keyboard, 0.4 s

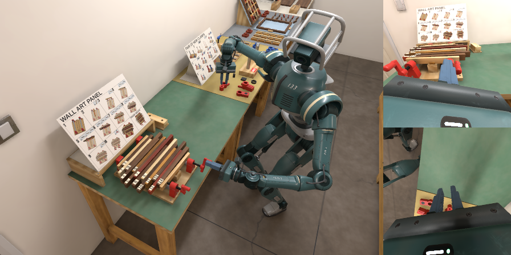R 198 836 1303, 0 100 0, -100 0 -5, 18. L 84 935 761, -90 -1 44, 42 30 86, 0. Base. Camera 1059, 0 68 73, 100 -1 0

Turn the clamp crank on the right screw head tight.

L> d21 f43 w46
